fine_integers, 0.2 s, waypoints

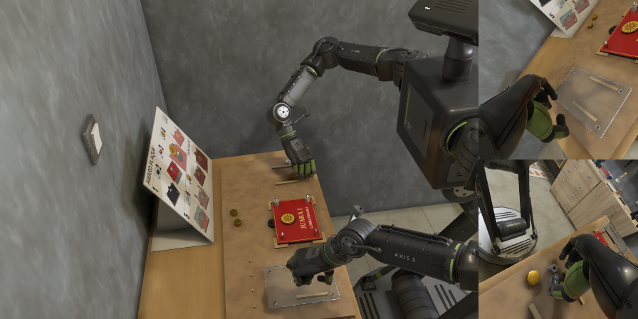R 373 -204 29, 1 1 -100, -49 87 0, 16, tips 17 25 106, 17 69 108, 7 44 74, -10 40 66, -21 39 60. L 440 293 107, 0 -1 -100, -91 42 0, 17, tips 17 -24 107, 17 -69 107, 6 -44 74, -10 -40 66, -22 -39 59. Base. Camera 550 970 992, 2 -80 -59, -99 6 -11
37327,-20374,2855,-7842,30257,104,1640,1693,2483,10619,1715,6889,10752,651,4358,7373,-981,3985,6608,-2111,3899,5976,44023,29324,10748,16876,-26410,113,1709,1690,-2448,10651,1731,-6949,10744,635,-4364,7376,-1008,-3959,6558,-2176,-3892,5921,0,0,0

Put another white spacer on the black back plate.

37345,-20461,2267,-7833,30262,105,1664,1703,2453,10666,1714,6893,10748,653,4364,7362,-985,3993,6604,-2087,3890,5982,44009,29309,10756,16875,-26409,117,1721,1703,-2457,10651,1729,-6952,10739,636,-4364,7386,-1013,-3980,6524,-2152,-3883,5918,1,-20,-2
